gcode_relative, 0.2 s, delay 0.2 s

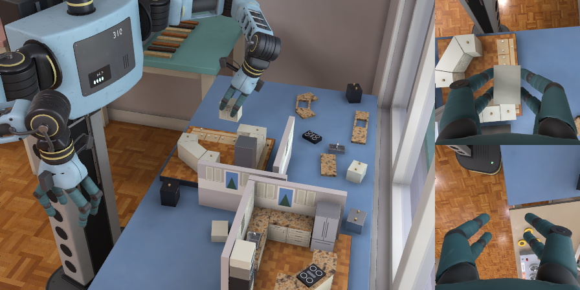R 326 -350 227, 0 0 -100, 99 16 0, 56, tips 19 -36 131, 19 36 131, -19 36 131, -19 -36 131. L 316 267 146, -41 -8 -91, -20 98 1, 34, tips 19 24 130, 19 -25 131, -19 -25 131, -19 25 131. Base. Camera 950 -786 894, -44 68 -59, 84 54 0

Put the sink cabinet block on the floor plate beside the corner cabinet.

T1 G91 G1 X0.3 Y-0.1 Z-0.1 A0.0 B0.0 C0.0 S56.1
T2 G91 G1 X0.8 Y0.6 Z-15.7 A-0.2 B-0.3 C0.2 S18.8
